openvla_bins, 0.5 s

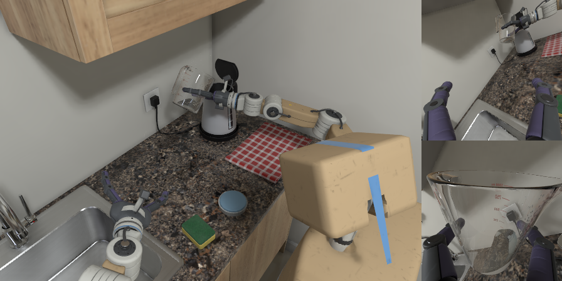R -73 -180 1138, -95 -21 21, 22 -1 98, 101, tips 0 -60 146, 0 57 147. L -192 114 778, -11 -48 87, 88 36 31, 126, tips 0 81 142, 0 -81 143. Camera 829, -1 -78 -62

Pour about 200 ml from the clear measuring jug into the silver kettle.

98 166 129 177 161 94 174 128 128 128 128 128 128 128 128 128 128 128 128 255 128 128 128 128 128 128
